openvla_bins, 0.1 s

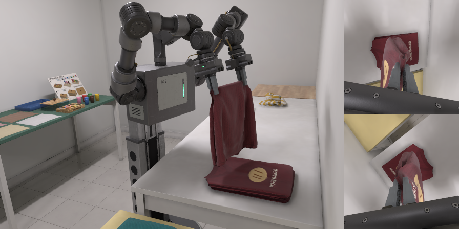R 167 -90 1142, 24 97 8, -67 10 74, 8. L 321 -141 1291, 24 97 8, 67 -10 -74, 8. Base. Camera 1495, -5 -96 -28

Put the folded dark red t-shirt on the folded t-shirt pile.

128 128 128 128 128 128 12 128 128 128 128 128 128 12 128 128 136
